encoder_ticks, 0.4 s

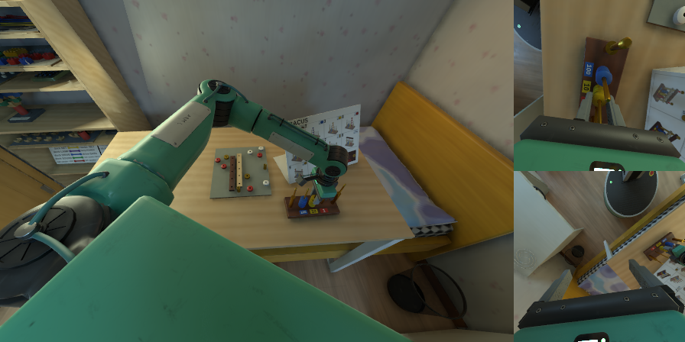R joints 7 113 20 120 -56 100 -144, 375 -419 463, 0 0 -100, 0 100 0, 110. L joints 87 15 -108 97 85 -72 26, 522 -14 81, 0 1 -100, 85 53 0, 27. Torso joints 672. Base. Head 27 51. Camera 123 32 658, 56 29 -78, 45 -89 0
2130,3331,2278,3414,1411,3191,409,110,3043,2216,817,3157,3010,1230,2342,27,672,0,0,2048,2354,2627

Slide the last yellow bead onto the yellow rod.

2130,3331,2278,3414,1411,3191,409,110,3043,2214,818,3156,3011,1229,2342,37,672,0,0,2048,2352,2627
